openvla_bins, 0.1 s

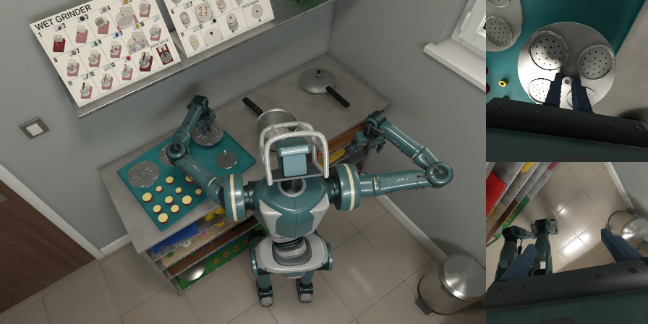R 538 -47 1568, 7 56 82, 100 -9 -2, 110. L -184 -161 1824, 7 56 83, 75 -58 33, 17. Base. Camera 1498, -7 -56 -82

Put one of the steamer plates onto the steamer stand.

128 128 128 128 128 128 255 138 136 113 127 127 126 27 128 128 128
